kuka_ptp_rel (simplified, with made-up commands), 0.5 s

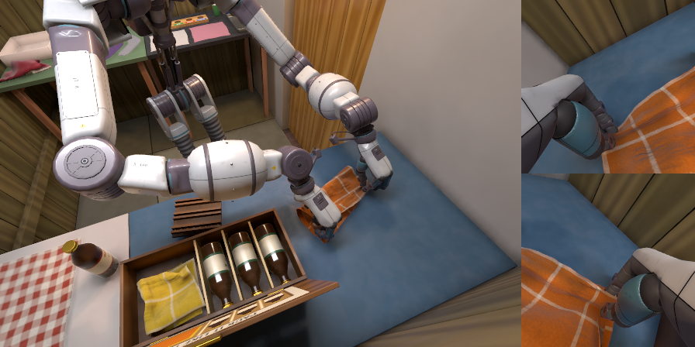R joints 77 31 -87 90 31 -67 77, 770 -59 25, -1 1 -100, 99 -10 -1, 0, tips 21 52 153, 30 68 156, 5 65 154. L joints 45 25 -32 89 22 -69 24, 794 167 29, 1 0 -100, -99 11 -1, 0, tips 19 -47 153, 30 -63 155, 6 -66 153. Torso joints 539. Base. Camera 898 -389 717, -47 40 -79, 70 71 -6

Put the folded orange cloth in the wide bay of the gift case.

R: PTP_REL {A1 0.50, A2 -0.38, A3 0.51, A4 -1.28, A5 0.88, A6 0.35, A7 -1.21}
R: GRIP(50.1)
R: SET_thumb({thumb_x -1.1, thumb_y -19.9, thumb_z 0.8})
R: SET_index({index_x 0.4, index_y 15.7, index_z -1.3})
R: SET_middle({middle_x 0.5, middle_y 19.8, middle_z 1.1})
L: PTP_REL {A1 0.18, A2 0.07, A3 0.10, A4 0.40, A5 0.14, A6 -0.54, A7 0.02}
L: GRIP(45.9)
L: SET_thumb({thumb_x -0.1, thumb_y 17.9, thumb_z 1.6})
L: SET_index({index_x -0.4, index_y -16.8, index_z -0.2})
L: SET_middle({middle_x -0.1, middle_y -12.4, middle_z -0.4})
